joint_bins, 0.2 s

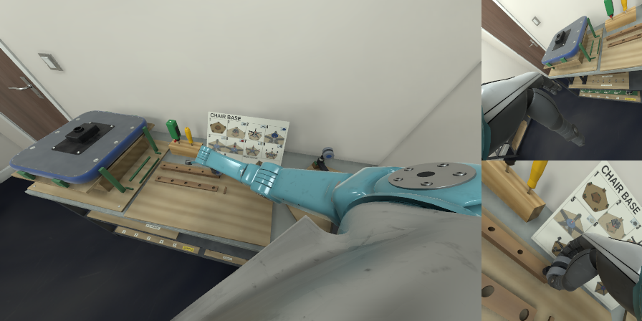R joints 44 5 -35 45 -10 -67 76, 596 -232 87, 0 0 -100, 71 -70 0, 41, tips 15 19 124, 21 75 125, 4 75 125. L joints -8 54 30 129 57 -88 17, 366 422 349, 0 0 -100, -100 0 0, 96, tips 15 12 123, 21 -106 124, 4 -106 125. Torso joints 446. Base. Head -34 48. Camera 95 -44 721, 55 -37 -74, -56 -83 0

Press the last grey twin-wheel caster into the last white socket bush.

126 131 130 143 130 117 124 69 128 130 127 128 126 128 128 126 128 128 128 128 128 128 128 128 255 128 128 128 128 128 128 128 128 128 128 128 128 128 128 128
